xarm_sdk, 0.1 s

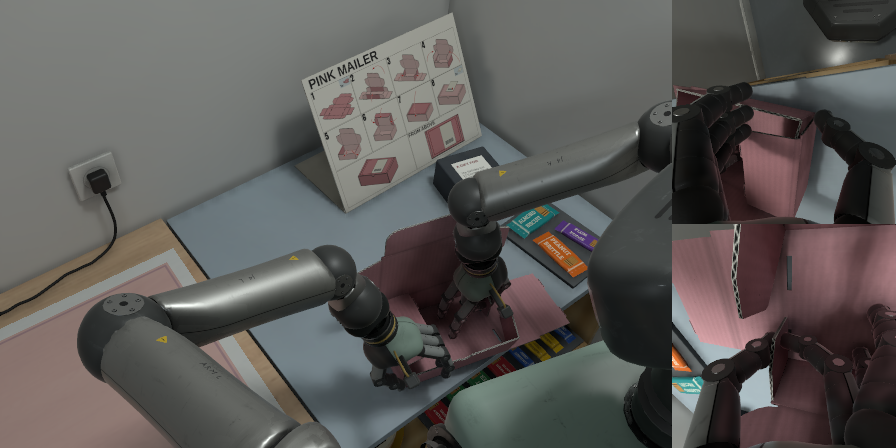R 509 -192 37, 5 -26 -96, -8 96 -27, 0, tips 0 -12 145, 23 81 143, 0 3 144, -23 78 145. L 400 -3 77, -14 -45 -88, 1 89 -46, 58, tips 0 39 145, 23 -37 146, 0 -37 146, -23 -40 147. Base. Camera -78 323 1059, 63 -23 -74, -35 -94 0
right.set_servo_cartesian([509.1, -192.1, 37.1, -164.6, 1.7, -175.0])
right.set_gripper_position(0)
right.move_thumb(0.0, -11.7, 144.8)
right.move_index(23.0, 81.0, 143.2)
right.move_middle(0.0, 2.8, 144.4)
right.move_ring(-23.0, 77.8, 144.9)
left.set_servo_cartesian([399.8, -3.1, 76.8, -152.5, -6.9, 175.6])
left.set_gripper_position(393)
left.move_thumb(0.0, 38.8, 144.9)
left.move_index(23.0, -37.4, 146.3)
left.move_middle(0.0, -37.2, 146.3)
left.move_ring(-23.0, -40.4, 146.7)
base.move(0.0, 0.0, 0.0)

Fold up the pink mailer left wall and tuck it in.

right.set_servo_cartesian([505.4, -193.4, 26.1, -162.5, 1.0, -173.9])
right.move_thumb(0.0, 13.9, 130.6)
right.move_index(23.0, 77.4, 145.0)
right.move_middle(0.0, -29.5, 121.8)
right.move_ring(-23.0, 77.6, 145.0)
left.set_servo_cartesian([417.3, -3.1, 76.3, -152.9, -6.8, 174.2])
left.set_gripper_position(399)
left.move_thumb(0.0, 39.2, 144.9)
left.move_index(23.0, -37.9, 146.3)
left.move_middle(0.0, -37.7, 146.3)
left.move_ring(-23.0, -44.7, 146.8)
base.move(0.0, 0.1, 0.0)
